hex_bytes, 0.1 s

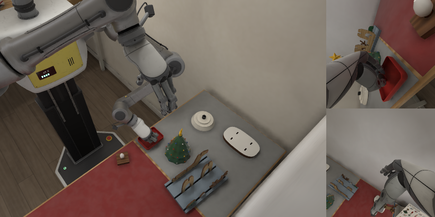R -9 461 419, 0 100 0, 67 0 -74, 104, tips 9 -10 133, 25 112 135, 7 113 135, -11 113 131. L -42 1074 660, 42 84 34, -63 0 78, 13, tips 16 -37 134, 25 -66 136, 6 -67 135, -11 -61 132. Base. Camera 1111, 2 78 62, 100 -2 0

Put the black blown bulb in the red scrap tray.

800800800800800800000800800800800800800800800800800800800800800800800800800DD18008008008008008008008008008007F3800800800800
